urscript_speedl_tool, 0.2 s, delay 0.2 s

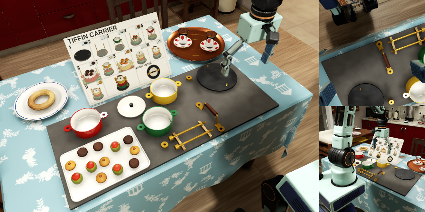R 261 525 602, 0 100 0, -92 0 -38, 138. Base. Camera 829, -2 76 65, 100 2 0

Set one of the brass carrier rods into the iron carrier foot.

speedl(in_tool([0.000, 0.000, 0.000, 0.00, 0.00, 0.00]), a=5)
rq_move(0)
set_base([0.127, 0.089, 0.16])
